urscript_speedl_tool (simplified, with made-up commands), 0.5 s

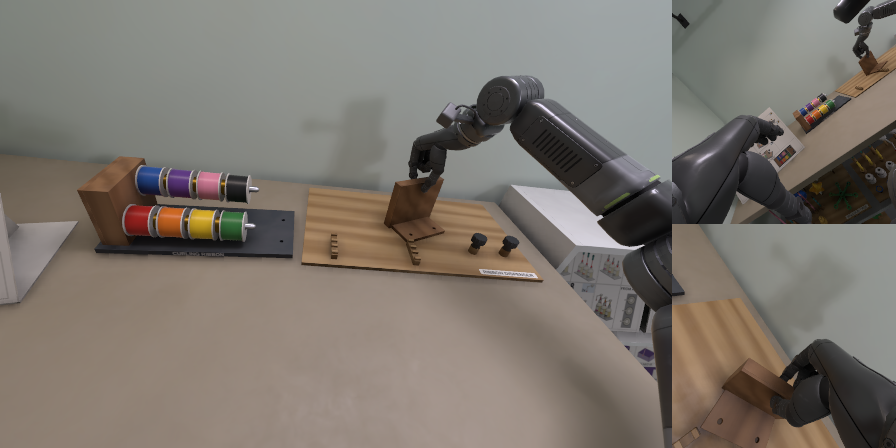R 216 264 548, 1 100 0, -47 0 88, 8, tips 15 29 124, 16 61 125, 6 44 74, -10 40 65, -21 39 59. L -323 108 -179, 2 87 50, -3 50 -87, 96, tips 15 12 123, 21 -106 124, 4 -106 125, -13 -107 122, -28 -104 102. Base. Head -24 20. Camera 1174, 7 59 81, 99 -13 0

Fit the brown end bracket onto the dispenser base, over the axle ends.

right: speedl(in_tool([0.048, 0.009, -0.078, 0.00, 0.00, -0.07]), a=5)
right: rq_move(255)
right: set_thumb([0.002, 0.027, -0.010])
right: set_index([0.004, -0.023, -0.009])
right: set_middle([0.000, 0.000, -0.007])
right: set_ring([0.000, 0.000, -0.007])
right: set_little([0.001, -0.001, -0.009])
left: speedl(in_tool([0.000, 0.000, 0.000, 0.00, 0.00, 0.00]), a=5)
left: rq_move(0)
left: set_thumb([0.000, 0.000, 0.000])
left: set_index([0.000, 0.000, 0.000])
left: set_middle([0.000, 0.000, 0.000])
left: set_ring([0.000, 0.000, 0.000])
left: set_little([0.000, 0.000, 0.000])
set_base([0.000, 0.000, 0.000])
set_head([0.00, 0.00])
